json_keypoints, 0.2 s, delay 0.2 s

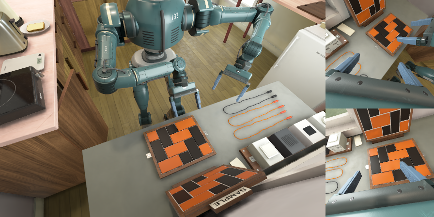R 447 44 151, 71 9 -70, 14 -99 1, 110. L 421 238 189, 40 -50 -77, -78 -62 0, 110. Base. Camera 807 -175 739, -55 15 -82, 25 97 1
{"right": {"points": [362.1, 33.0, 234.7, 438.4, 108.5, 150.5, 456.4, -20.2, 151.6]}, "left": {"points": [373.5, 298.5, 281.3, 370.4, 197.9, 189.2, 472.0, 278.5, 189.1]}, "base": [0.0, 0.0, 0.000]}

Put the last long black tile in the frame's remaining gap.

{"done": true}
